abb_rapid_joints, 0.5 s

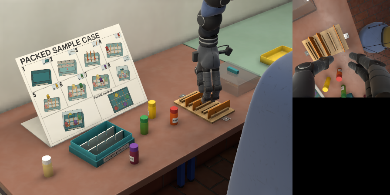R joints 123 27 -116 125 -66 17 20, 602 -69 108, 1 0 -100, -97 25 0, 44, tips 0 -34 176, 15 32 178, -15 33 178. Torso joints 550. Camera -566 768 916, 77 -40 -50, -47 -88 -2
MoveAbsJ [122.6,27.4,-115.6,125.3,-65.8,17.5,19.5], vmax, fine, tool0;
g_MoveTo 43.6;
Set_thumb [0.0,-33.8,176.3];
Set_index [15.2,32.2,177.9];
Set_middle [-15.2,32.5,177.9];
Set_torso [549.9];

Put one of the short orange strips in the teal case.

MoveAbsJ [121.7,32.4,-118.5,127.0,-66.3,14.6,21.2], vmax, fine, tool0;
g_MoveTo 43.9;
Set_thumb [0.0,-33.6,176.2];
Set_index [15.2,32.3,177.8];
Set_middle [-15.2,32.2,177.8];
